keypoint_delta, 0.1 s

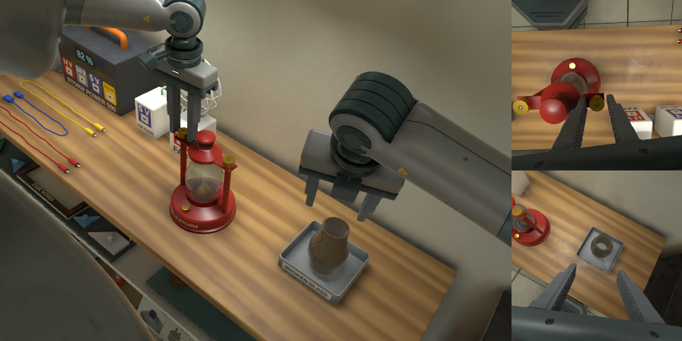R 182 501 490, 12 92 37, 95 0 -30, 72. L -90 597 769, 0 100 0, -85 -1 53, 35. Camera 793, 7 67 74, 99 -11 0

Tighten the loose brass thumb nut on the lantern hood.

R500500500 L499500500493501468510500532
